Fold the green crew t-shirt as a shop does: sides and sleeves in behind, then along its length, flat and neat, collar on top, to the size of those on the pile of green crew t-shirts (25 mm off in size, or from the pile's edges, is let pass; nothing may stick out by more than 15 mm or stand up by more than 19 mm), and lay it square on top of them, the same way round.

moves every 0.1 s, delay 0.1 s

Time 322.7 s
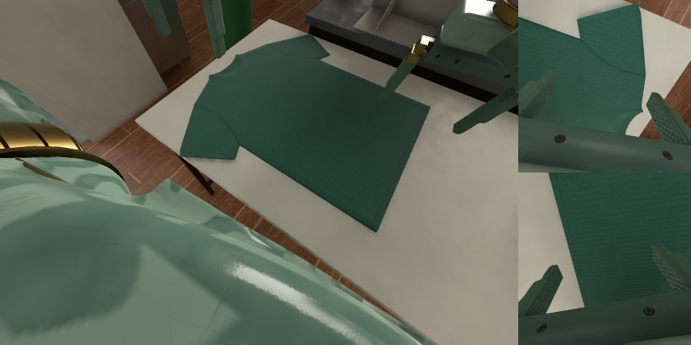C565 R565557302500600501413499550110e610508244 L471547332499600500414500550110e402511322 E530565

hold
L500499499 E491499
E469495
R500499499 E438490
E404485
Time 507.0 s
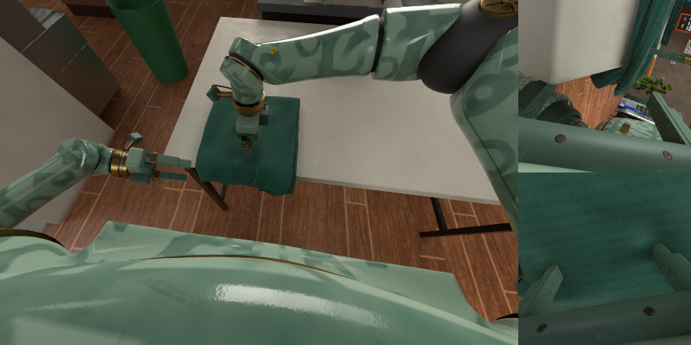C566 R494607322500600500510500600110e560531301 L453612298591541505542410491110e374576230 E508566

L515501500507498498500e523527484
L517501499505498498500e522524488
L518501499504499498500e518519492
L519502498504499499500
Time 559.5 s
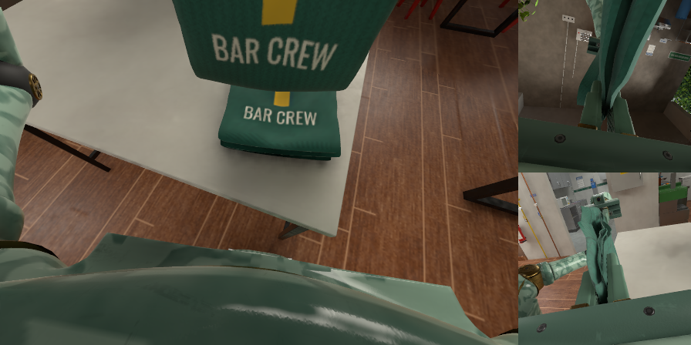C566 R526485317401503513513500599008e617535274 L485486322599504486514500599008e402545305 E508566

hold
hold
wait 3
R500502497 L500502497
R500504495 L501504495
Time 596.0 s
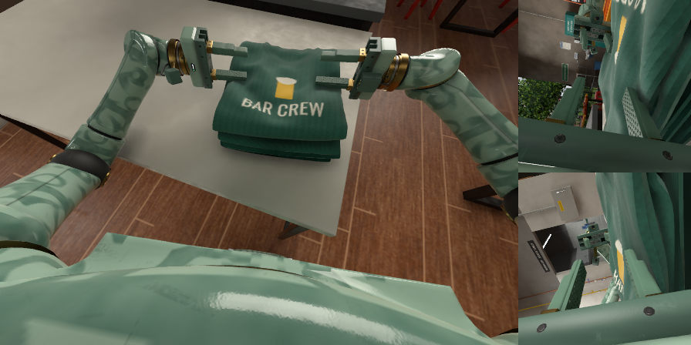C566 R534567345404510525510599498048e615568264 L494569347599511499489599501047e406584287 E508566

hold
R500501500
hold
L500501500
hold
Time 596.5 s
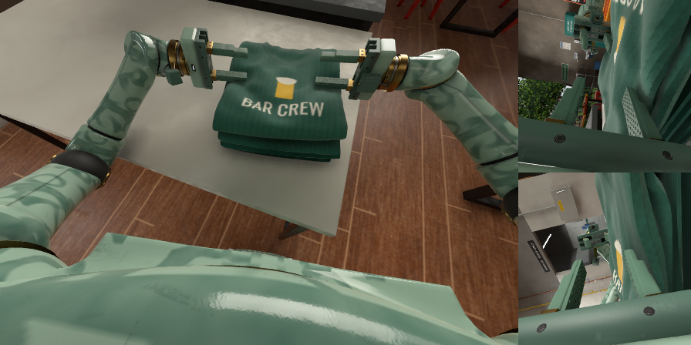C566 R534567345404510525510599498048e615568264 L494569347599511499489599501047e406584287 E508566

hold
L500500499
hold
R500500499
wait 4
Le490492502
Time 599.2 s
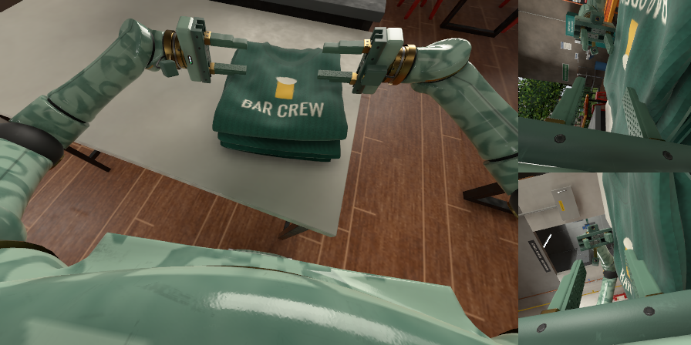C566 R533561344404510525510599498048e616565264 L494563347599510499490599501047e395568291 E508566

R500489493 L499489493
R498492488 L498492488
R497495478 L497494479
R496496470 L496495471
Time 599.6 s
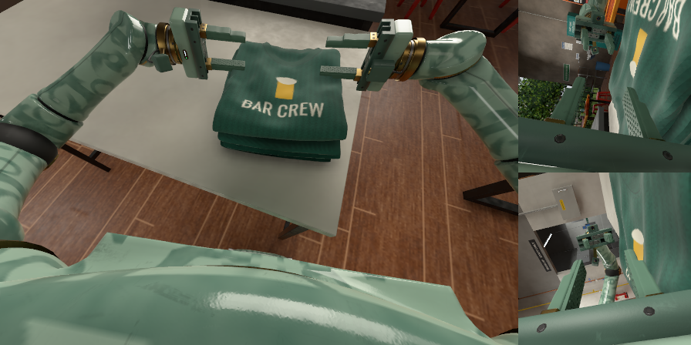C566 R533558339404510525510599498048e619564261 L493559342599510499490599501047e391567289 E508566

R496496470 L496496469
R496497475 L497498474
R498501484 L498502484
R499504492 L499505493
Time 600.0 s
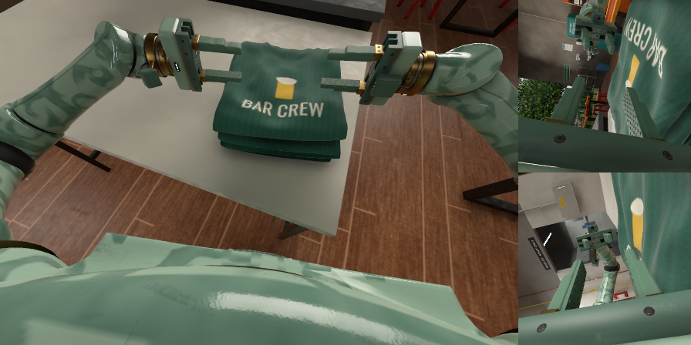C566 R532557329404510526510599498048e623564254 L492559332599510499490599501047e385566283 E508566

R499508497 L500509497
R499512498 L500512498
R500514498 L500514499
R500514499 L500515499
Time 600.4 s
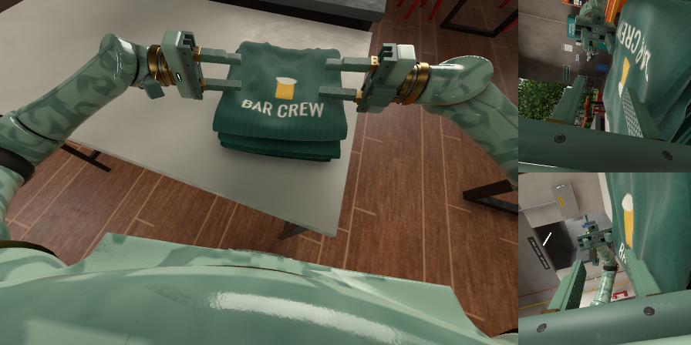C566 R532562328404510525510599499048e623566253 L492564331600510499490600501047e385569282 E508566

R500513499 L500514499
R500511499 L500511499
R500507499 L500507499
hold
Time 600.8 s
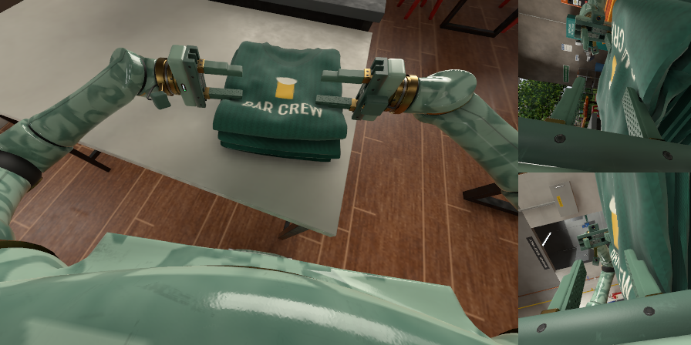C566 R531566328404510525510599499048e622568252 L492568331600510499490600501047e386571280 E508566

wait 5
L500501500
hold
hold
R500501499
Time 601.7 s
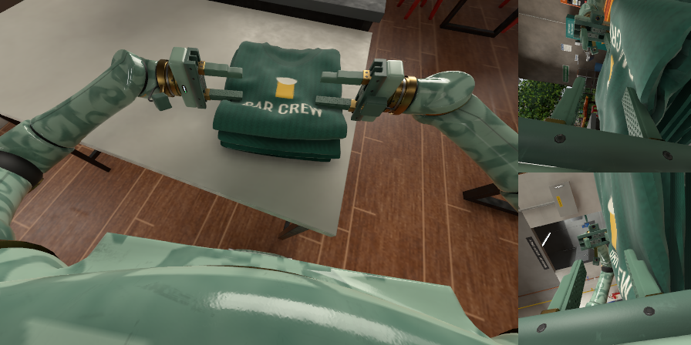C566 R532566328404510525510599498048e622568252 L492569331600510499490600501047e386571280 E508566

hold
R500500500
L500501499
hold
hold
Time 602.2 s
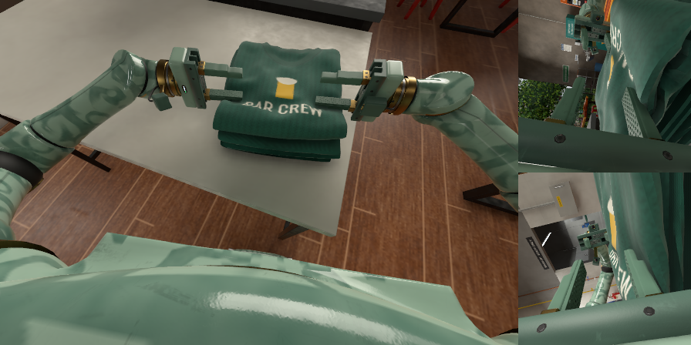C566 R532567328404510525510599498048e622568252 L492569331600510499490600501047e386571280 E508566

hold
hold
R500501499
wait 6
R500495500 L500495500
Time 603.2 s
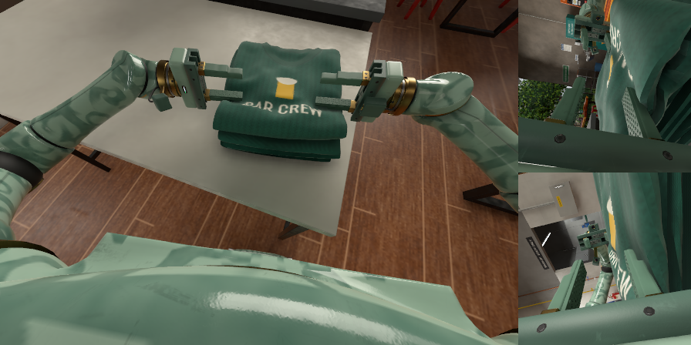C566 R532567328404510525510599499048e622568252 L492569331600510499490600501047e386571280 E508566

R500489500 L500489499
R500485499501500499500 L500484499
R500484498 L499482498
R499485498 L499483498500500501500
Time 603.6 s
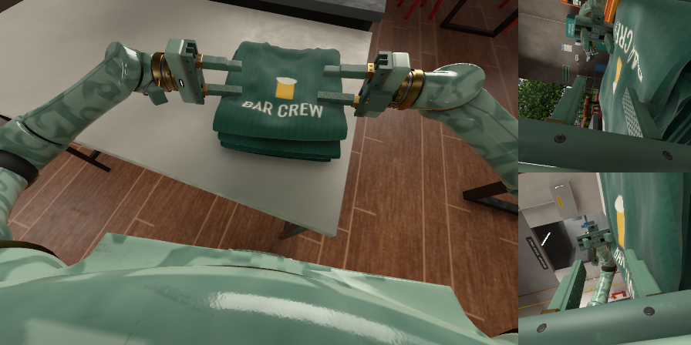C566 R532561328404511525511599499048e623566253 L491563330599510499490599501047e385569281 E508566

R499486498 L500484497
R499489494 L500488494
R499491489 L499492489
R498494481 L497494481
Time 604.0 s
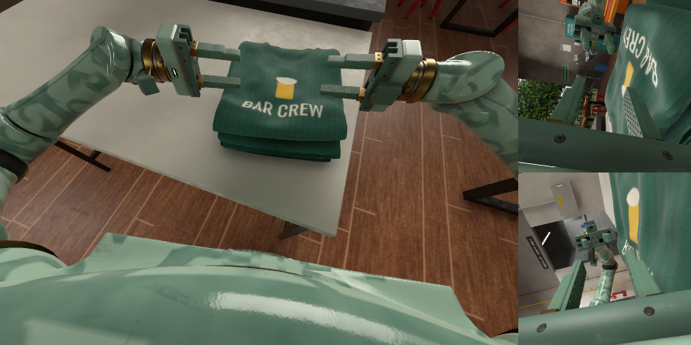C566 R531557325404511525511599499048e625563252 L491558328599511499489599501047e383566281 E508566

R496495474 L496495474
R496496473 L496496474
R497498477 L497498478
R498501486 L498502486
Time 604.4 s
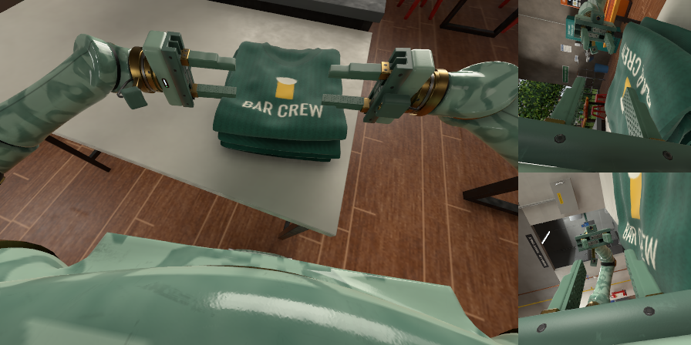C566 R530556315404511526511599499048e628561245 L490557318599511499489599501047e378563276 E508566

R499505494 L499506493
R499510498500499500500 L500511498
R500513498 L500514499
R500515498 L500516499
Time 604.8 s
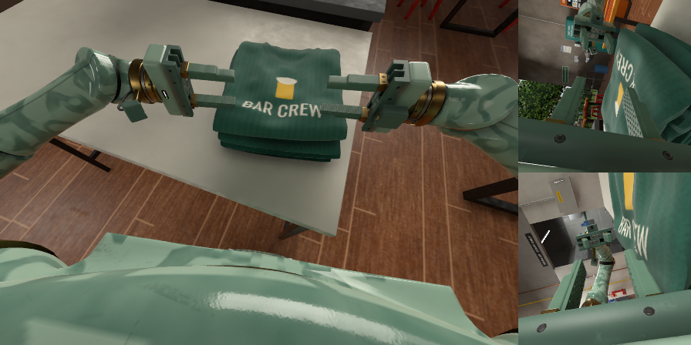C566 R530560313404511525511599499048e628563244 L490561316599511499489599501047e378565273 E508566

R500516498 L500517498
R499515499 L500516499
R500513499 L500513499
R500507499 L500508499
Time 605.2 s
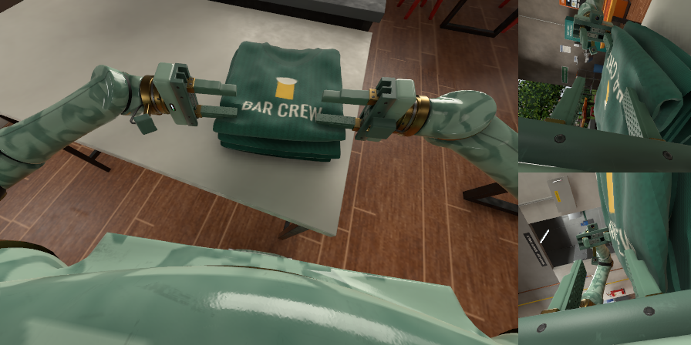C566 R529566313404511525511599499048e627566242 L490568316599510499490599501047e378568272 E508566

R500503499
hold
hold
R500500500
L500500500
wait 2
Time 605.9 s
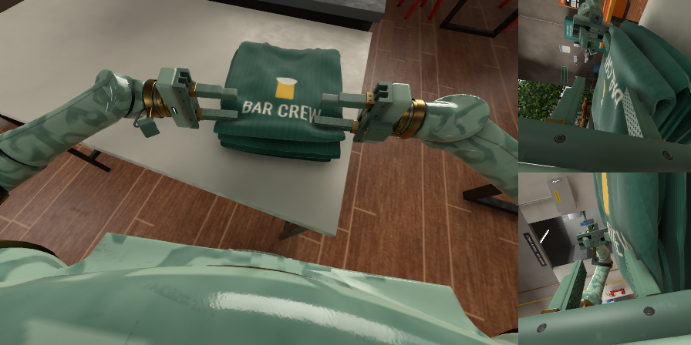C566 R529566313404511525511599499048e627566242 L490569316599511499489599501047e378568272 E508566

L500501499
hold
L500500500
L500500500
hold
R500499500
L500501500
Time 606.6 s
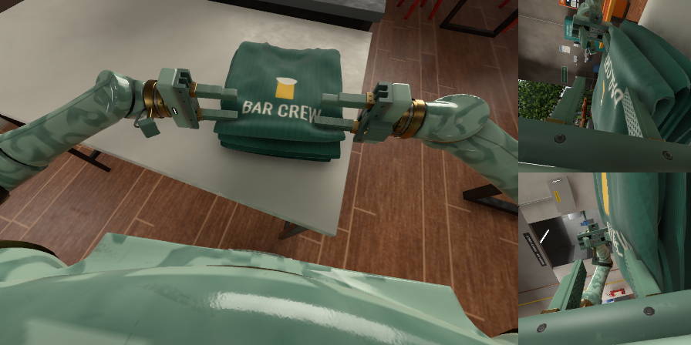C566 R529566313404511525511599499048e627566242 L490569316599511499489599501047e378569272 E508566

R500500500
hold
hold
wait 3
R500496499 L500496499
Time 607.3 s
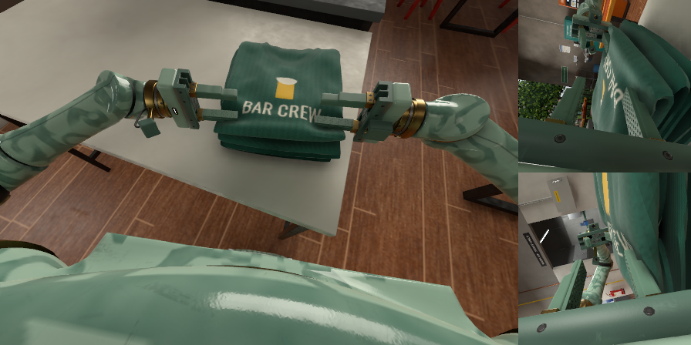C566 R529566313404511525511599499048e627566242 L490569316599511499489599501047e378569272 E508566

R501491499 L500491499
R501488500 L499487499
R501486500 L499485500
R501485499499500500500 L499484500
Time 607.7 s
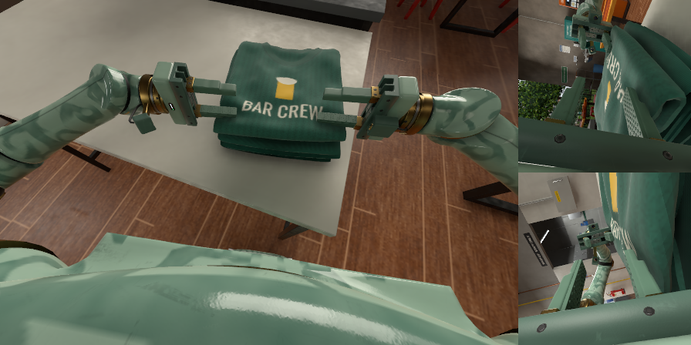C566 R530562313404511525511599499048e628564243 L489565316599511499489599501047e378566272 E508566

R502486499 L498484499
R503488499 L497486499
R504490499500500501500 L496489500
R509492499 L491491501
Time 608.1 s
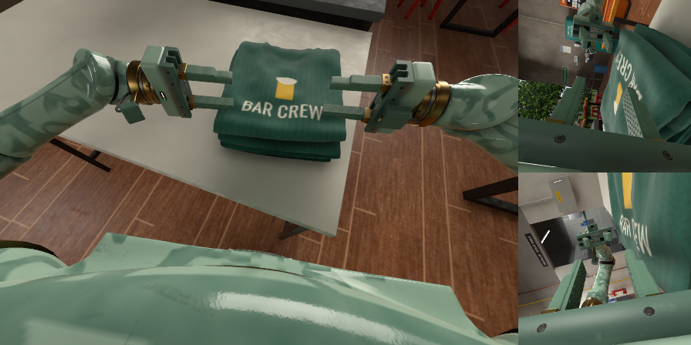C566 R531557313404510525510599498048e629561243 L488558316599511499489599501047e377563273 E508566

R515494499 L485493502
R522495500 L479494503
R525496500 L476495503e492498486
R527497500 L475496504e494502486
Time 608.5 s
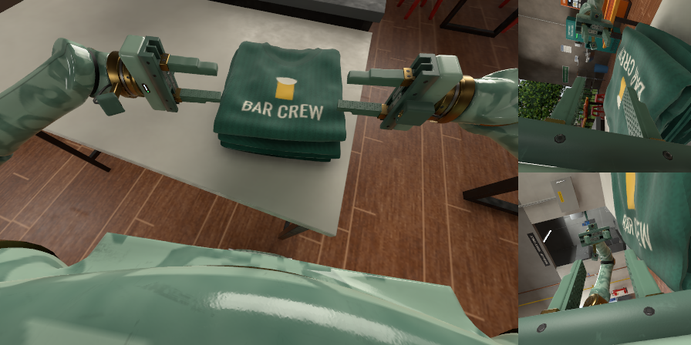C566 R540555313404510525510599498048e631559238 L480556317599511499489599501047e373561269 E508566

R526498500 L475497503e495502486
R524498500 L477498503e496502488
R520499500 L482500502e498504490
R512499500 L489500502e499504495
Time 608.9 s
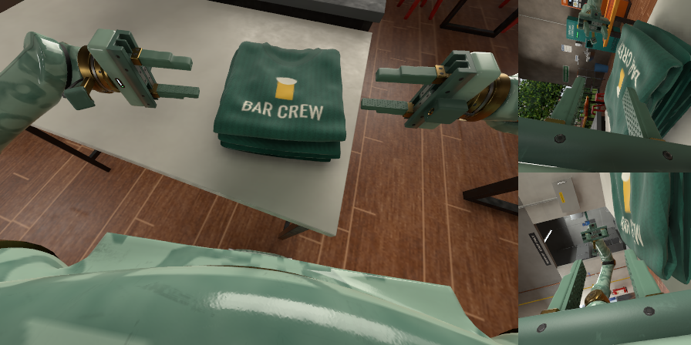C566 R550554313404510525510599498048e633556234 L470556319599511499489599501047e371562263 E508566

hold
R500500500
L500499499501500500500
L500500499
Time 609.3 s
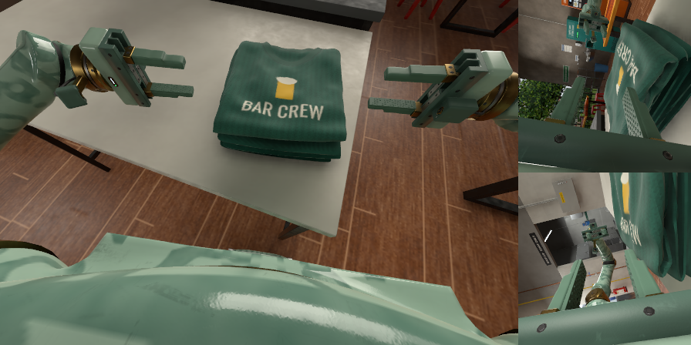C566 R551554313404510525510599498048e634556233 L469555319599511499489599502047e371562263 E508566

hold
hold
hold
R493500506 L508499506500500499500e509512509
R487500514500499501500 L516500514499501498500e519523519
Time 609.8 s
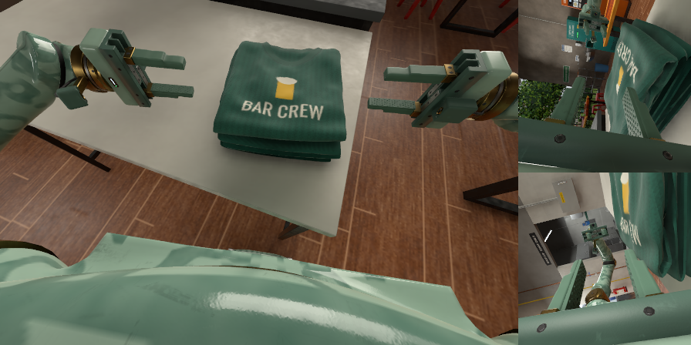C566 R549554315404510525510599499048e633557235 L472555321600510499490600502047e372564264 E508566

R483500520500498502500 L521500520499502498500e525524527
R481500522500498502500 L524500521500502498500
R480500522500498503500 L525500520500502498500
R479501522501498503500 L525500521499503497500
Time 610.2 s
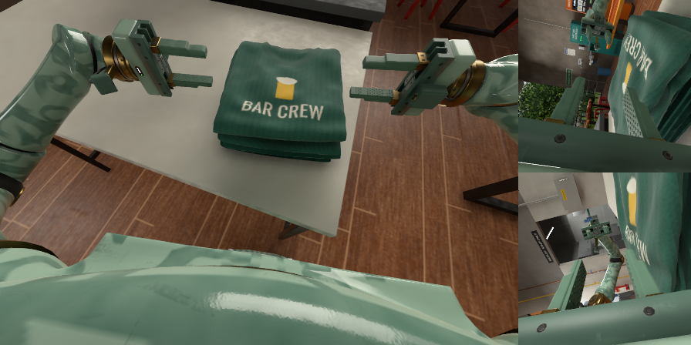C566 R542554323403507521507600499048e627563247 L480556328600507495493600501047e383572276 E508566

R480502520501498503500 L524501520499503497500
R482502517500497503500 L522502516499502497500
R484502512500498502500 L518502510500502497500
R486504508500499502500 L515504506
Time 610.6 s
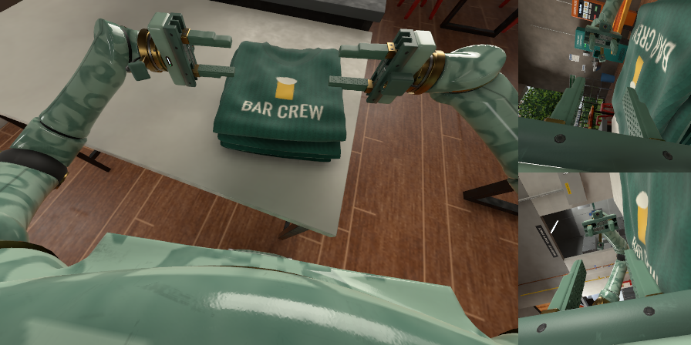C566 R534555330402503517503600499048e620567257 L490557335600502491498600500047e394577285 E508566

R490507504 L511508503
R494510502 L507511502500500500500
R498512501 L503512501
R500512500 L501513500
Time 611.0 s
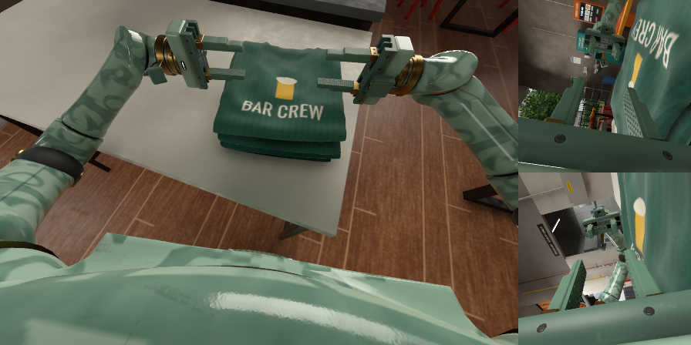C566 R531559332401502517502600499048e618570258 L493561336599502490498600500047e398579285 E508566

R500511499 L499513499
R500510499 L499512499
R500510499 L500510499
R500509499 L500509500
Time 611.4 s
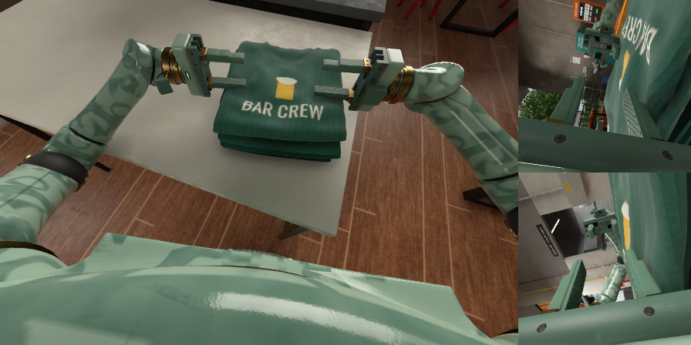C566 R531564332402502517502600499048e617572257 L493566336600502490498600500047e398581284 E508566

L500505500
hold
L500500499
R500500500
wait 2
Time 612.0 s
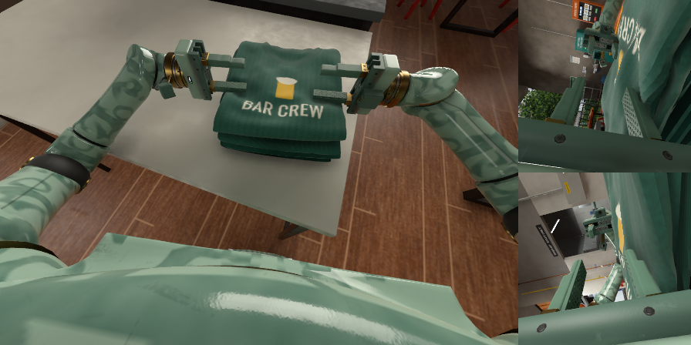C566 R531566332402502517502600499048e617572257 L493568336600502490498600500047e399582283 E508566

R500500499 L500501500
R500502499 L500502500
L500503499
hold
R500501500 L500502500
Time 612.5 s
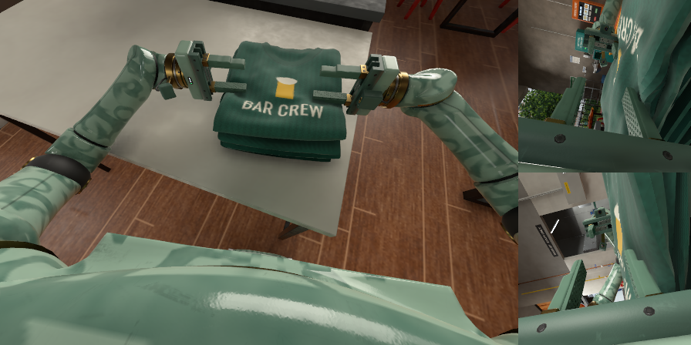C566 R531566332402502517502600499048e617573257 L493568336600502490498600500047e399582283 E508566

R500502500 L500502500
R500502500 L500503499
R500502500
R500502500
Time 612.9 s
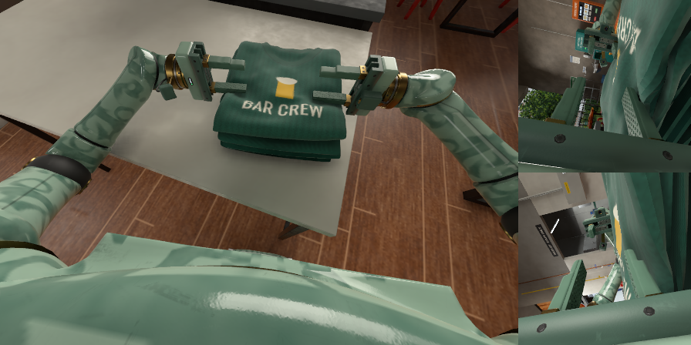C566 R531567332402502517502600499048e616573257 L493569337600502490498600501046e399582283 E508566

R500502500 L500503500499500500503
R500502500 L500503500499500500503
R500503500
hold
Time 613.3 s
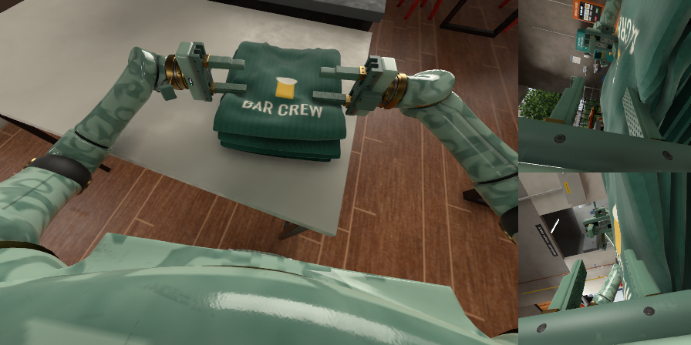C566 R531567332401502517502600499047e616573257 L493569337600502490498600500048e399582283 E508566

R500502500 L500503499500500500500
hold
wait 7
R500495500 L500496500
R500488500 L500489499
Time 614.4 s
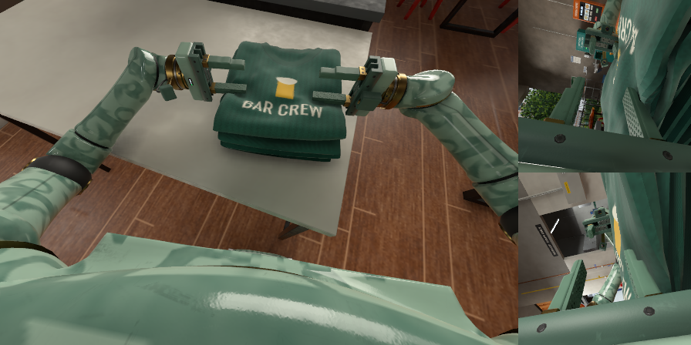C566 R531567332401502517502600499048e617573257 L493569337600501491499600500048e399582284 E508566

R499483497 L500484496
R499481493 L499482492
R499487488501500500500 L498487488
R499495486 L498494486
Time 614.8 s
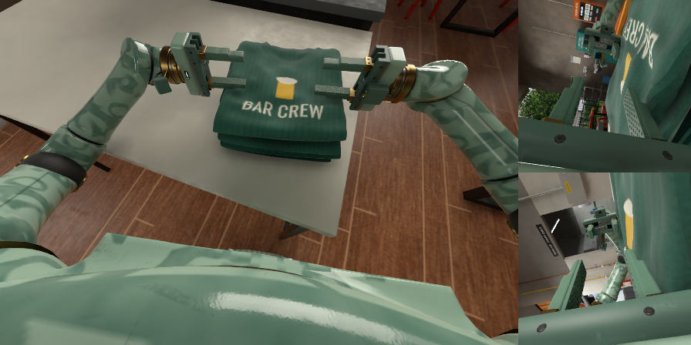C566 R531560330402502517502600499048e619570256 L493562334600502491498600500049e396580283 E508566

R498504488 L498503488
R499509492 L499510492
R499513496 L500514496
R500515498 L500515498
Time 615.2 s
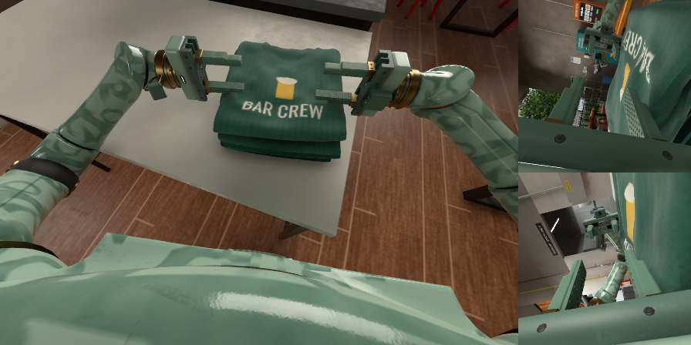C566 R530562326402502517502600500048e620572253 L492565330600502491498600500049e395582280 E508566

R500513499 L500513500
R500510499 L500510500
R500505500
hold
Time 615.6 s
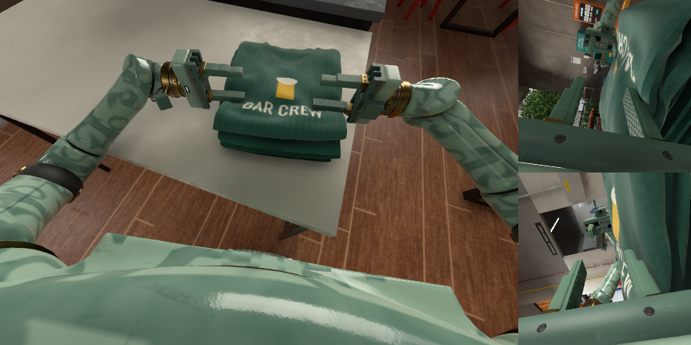C566 R530567326401501517501600500047e619573253 L493569330600501491499600500048e395583279 E508566

R500503500
R500502500
R500496500 L500496500
R500489500 L500489499
R500483497 L499484496
